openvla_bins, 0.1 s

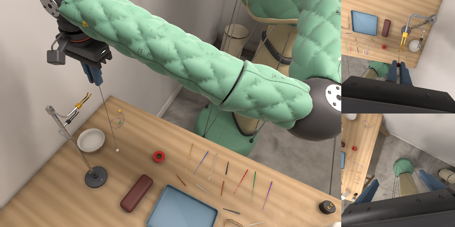R 57 -525 794, -2 60 80, -16 -79 59, 110. L -194 -89 562, -2 60 80, -87 -40 28, 10. Camera 880, 2 -60 -80

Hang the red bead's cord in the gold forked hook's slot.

128 128 128 128 128 128 255 127 131 127 128 128 128 0
